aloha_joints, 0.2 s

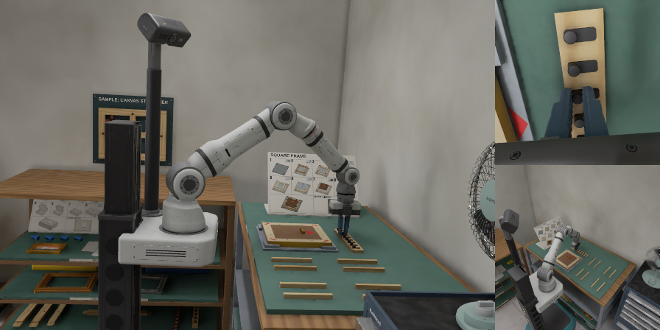R joints -20 50 82 0 48 107, 656 213 41, 0 0 -100, 100 4 0, 10. Torso joints 525. Base. Camera 217 -1526 567, 3 99 -16, 100 -2 5
[-0.345, 0.873, 1.428, -0.002, 0.836, 1.874, 0.09, 0.525, 0.000, 0.000, 0.000]

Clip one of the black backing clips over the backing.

[-0.344, 0.857, 1.428, -0.001, 0.852, 1.873, 0.00, 0.525, 0.000, 0.000, 0.000]
